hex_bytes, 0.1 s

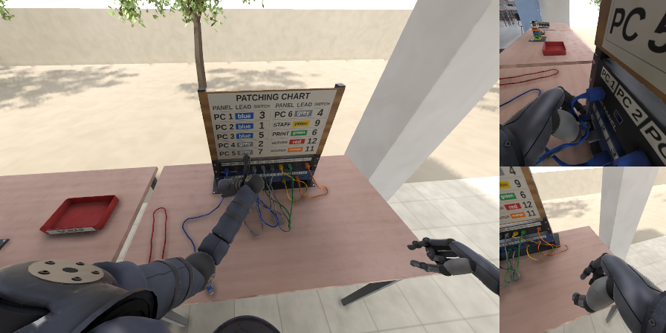R 446 476 174, -57 77 30, 47 0 88, 17, tips 15 24 124, 15 70 125, 6 43 74, -10 40 66, -21 39 60. L -105 590 529, -8 76 64, 99 0 13, 5, tips 15 -34 123, 16 -64 125, 6 -43 69, -10 -41 62, -21 -40 57. Base. Head 20 42. Camera 1471, 0 67 74, 100 0 0

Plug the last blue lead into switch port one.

800800800800800800D2F8008008008008008008008008008008008008008008007C67F97CB7EA80B816E0E80080080080080080080380780F8007FA80D800800800800800800800800
